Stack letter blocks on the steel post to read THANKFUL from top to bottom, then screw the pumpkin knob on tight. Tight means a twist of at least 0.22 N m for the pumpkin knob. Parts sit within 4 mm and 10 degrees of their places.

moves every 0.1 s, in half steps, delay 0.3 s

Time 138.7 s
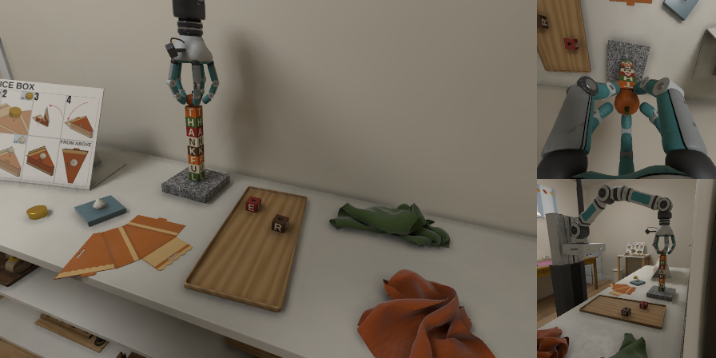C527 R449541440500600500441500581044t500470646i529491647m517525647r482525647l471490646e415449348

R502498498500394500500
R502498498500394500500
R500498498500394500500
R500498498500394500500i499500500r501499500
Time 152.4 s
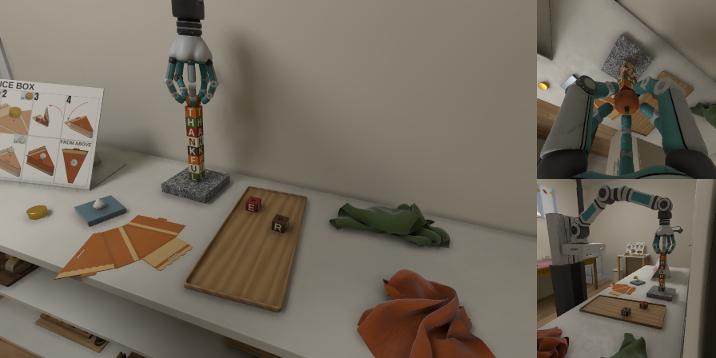C527 R449541440500600500587500452045t500469646i530490647m518524646r482525647l470490646e415450348

R502498498500396500500
R499498496500396500500
R500498498500396500500
R500498498500396500500
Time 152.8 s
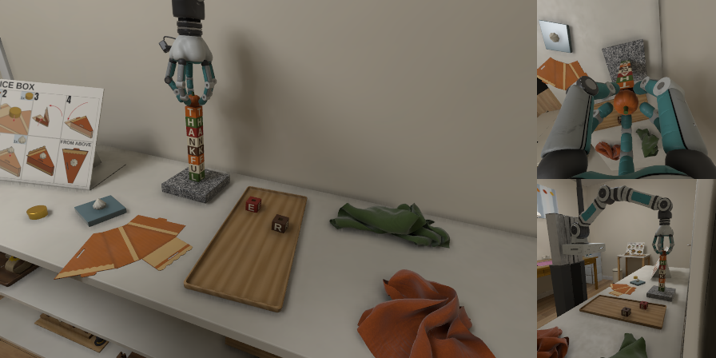C527 R449541440500600500596500527044t500470646i529490646m518524647r483524646l471490646e415450348

R502498498500396500500
R502498498500396500500
R502498498500396500500
R500498498500396500500
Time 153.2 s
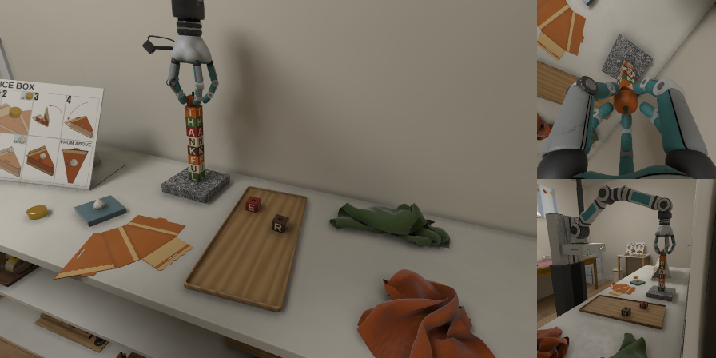C527 R449541440500600500550500586044t500470646i529490646m518524647r483524646l471490646e415449348

R500498498500396500500
R500496498500396500500
R501496496500396500500
R501498496500396500500
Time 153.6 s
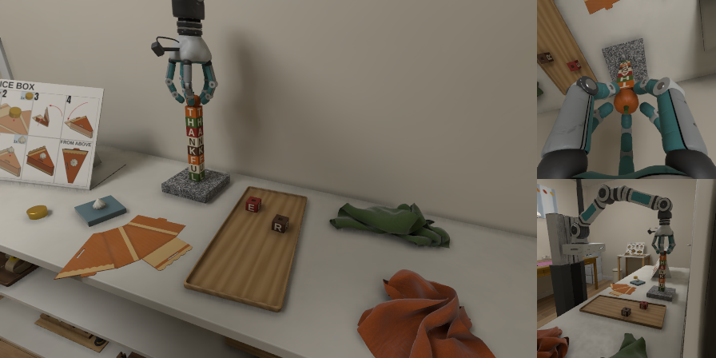C527 R449541440500600500476500597044t500470646i529490646m518524647r483524646l471490646e415449348

R500498498500396500500
R500498498500396500500
R500498498500396500500
R502498498500396500500
